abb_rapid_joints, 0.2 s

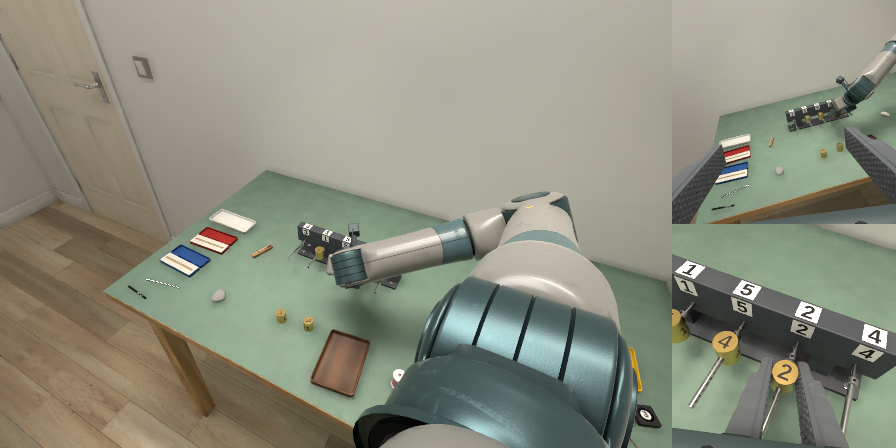R joints -8 73 -24 116 15 -84 -68, 424 -662 63, 26 -65 -72, -93 -38 0, 25. L joints 56 25 -32 95 103 -72 139, 640 -8 436, 0 -95 -30, -100 2 -4, 128. Torso joints 807. Camera 104 -73 745, 44 -65 -62, -83 -56 0
T_ROB_R: MoveAbsJ [-8.2,72.9,-24.3,115.9,15.2,-83.7,-67.7], vmax, fine, tool0;
T_ROB_R: g_MoveTo 24.6;
T_ROB_L: MoveAbsJ [55.5,24.6,-31.8,95.4,103.2,-72.2,139.2], vmax, fine, tool0;
T_ROB_L: g_MoveTo 128.0;
Set_torso [807.1];

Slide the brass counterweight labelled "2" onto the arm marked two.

T_ROB_R: MoveAbsJ [-8.5,73.4,-24.2,114.9,15.1,-82.4,-67.6], vmax, fine, tool0;
T_ROB_R: g_MoveTo 12.6;
